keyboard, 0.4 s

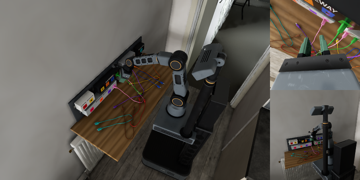R -103 995 961, -42 91 -4, -9 0 100, 29. Base. Camera 2099, 0 76 65, 100 0 0

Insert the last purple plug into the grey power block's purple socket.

> a26 f56 s59 q17
